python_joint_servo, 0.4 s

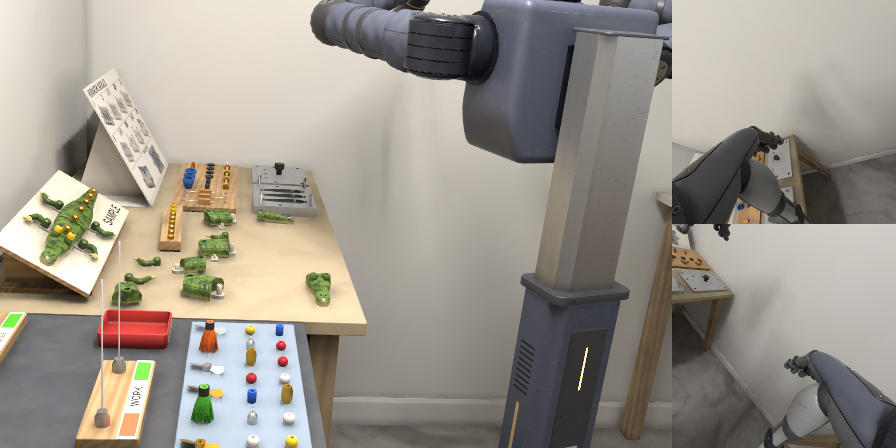R joints 28 106 -12 137 85 -64 47, 395 -337 349, 0 0 -100, 100 0 0, 96, tips 15 -12 123, 21 106 124, 4 106 125, -13 107 122, -28 104 102. L joints 91 13 -69 84 54 -97 63, 610 -4 375, 0 0 -100, -100 0 0, 96, tips 15 12 123, 21 -106 124, 4 -106 125, -13 -107 122, -28 -104 102. Torso joints 795. Base. Camera -1088 930 527, 87 -41 -29, -40 -91 9
right.servo_j([0.495, 1.845, -0.213, 2.389, 1.492, -1.122, 0.827])
right.gripper.move(0.096)
right.move_thumb(0.015, -0.012, 0.123)
right.move_index(0.021, 0.106, 0.124)
right.move_middle(0.004, 0.106, 0.125)
right.move_ring(-0.013, 0.107, 0.122)
right.move_little(-0.028, 0.104, 0.102)
left.servo_j([1.587, 0.219, -1.201, 1.470, 0.936, -1.686, 1.097])
left.gripper.move(0.096)
left.move_thumb(0.015, 0.012, 0.123)
left.move_index(0.021, -0.106, 0.124)
left.move_middle(0.004, -0.106, 0.125)
left.move_ring(-0.013, -0.107, 0.122)
left.move_little(-0.028, -0.104, 0.102)
torso.move(0.795)
base.move(0.000, 0.000, 0.000)

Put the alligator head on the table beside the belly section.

right.servo_j([0.521, 1.860, -0.239, 2.396, 1.499, -1.111, 0.826])
left.servo_j([1.589, 0.221, -1.199, 1.482, 0.937, -1.692, 1.103])
base.move(0.106, 0.000, -0.002)
